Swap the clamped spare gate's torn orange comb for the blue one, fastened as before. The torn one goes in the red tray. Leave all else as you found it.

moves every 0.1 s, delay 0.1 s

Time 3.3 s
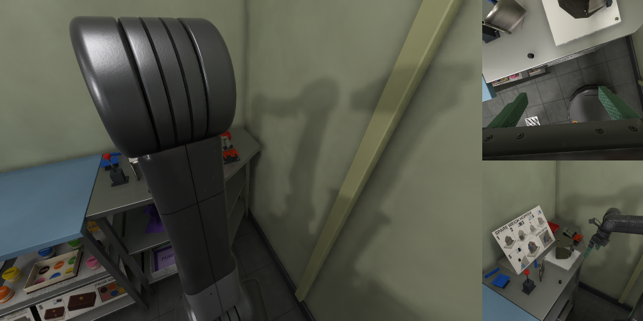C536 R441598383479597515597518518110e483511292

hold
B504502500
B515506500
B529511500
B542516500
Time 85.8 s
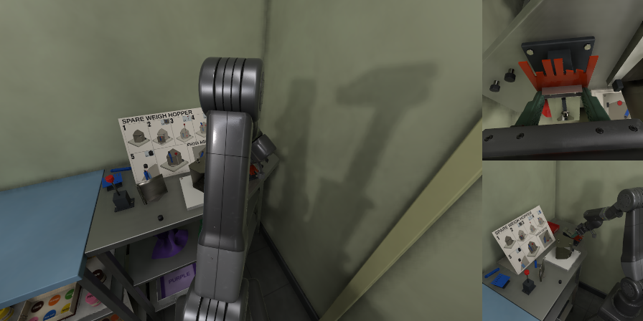C535 R506633430473576559409500459057e500521334

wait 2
R500500499
R499496499
R499489499
R500483498
R500483498
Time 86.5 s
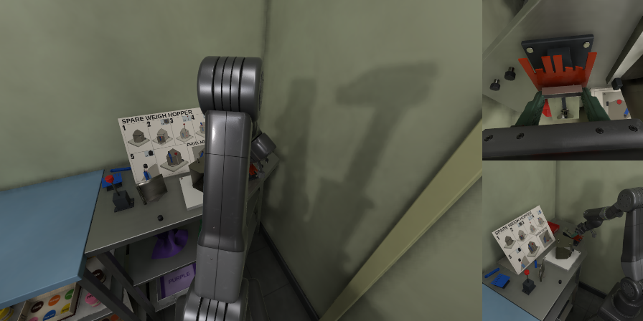C537 R506635428474576559408500460057e497524331

R499486499
R499492499
hold
R500499499
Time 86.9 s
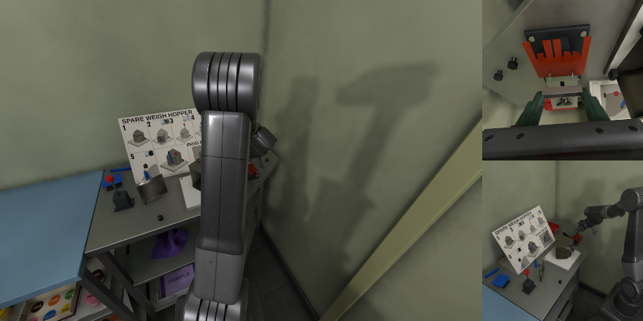C537 R506630428474576559408500460057e496522328

hold
R500498500
R501494503
R504490508
R509488519
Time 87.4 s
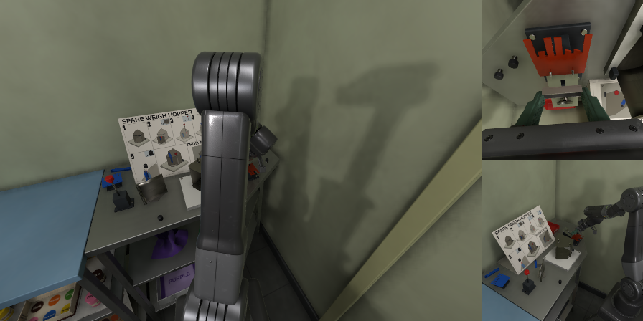C537 R506629429474576559408500460057e496522327

R514488529
R517492537
R519496541
R520499543
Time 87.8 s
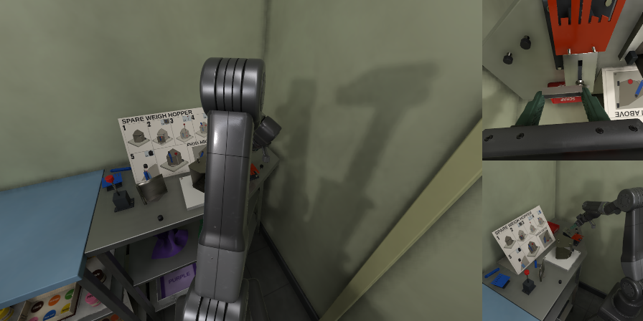C537 R512624440474577559408500460057e499525334

R520500542
R518505537
R514513529
R508524518
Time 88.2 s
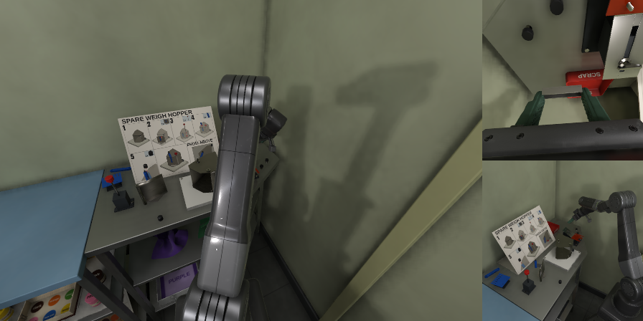C537 R520625459474577559408499460057e504535348

R503534508
R501538501
R500538499
R499530498
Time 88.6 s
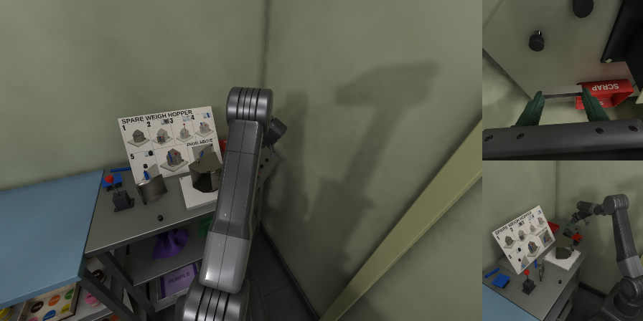C536 R523637465474576559409500460057e507540357

R499521498
R499511498
R499505499500500500512
hold
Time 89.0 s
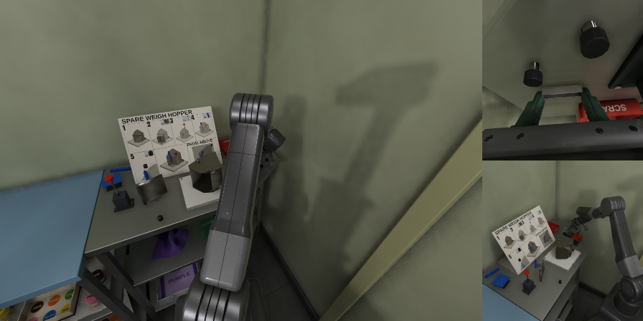C536 R523647465474576559409500460057e509545361

R500500499
hold
hold
hold
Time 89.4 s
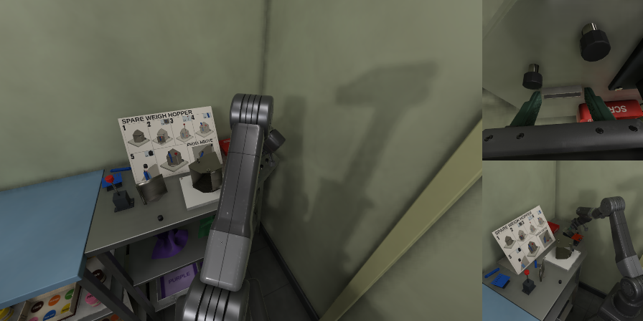C537 R523650464474576559408500460068e508548361

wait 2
R500496499
R499490498500500500508
R499477497
R498466495500500500518
